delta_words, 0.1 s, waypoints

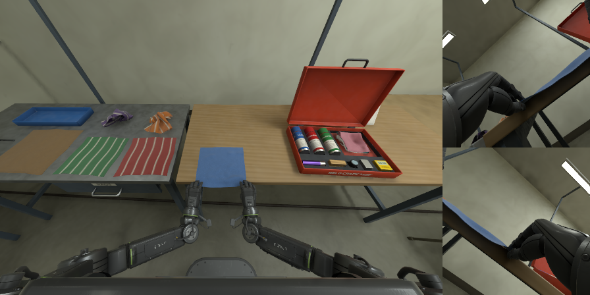R 96 628 326, -7 42 90, -3 -91 42, 0, tips 13 30 106, 18 41 105, 2 43 108, -11 38 103, -23 40 92. L -99 628 325, 8 42 90, -4 91 -42, 0, tips 14 -30 106, 20 -42 105, 3 -41 107, -10 -38 102, -24 -40 92. Base. Head 0 49. Camera 636, 0 75 66, 100 0 0

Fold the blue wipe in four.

R up 19 away 5t501519494i499492497m502492496r500500500l500500500 L up 19 away 5 tipaway 0t500484494i497509496m500507496r500501500l500500500 B500500500 E501500
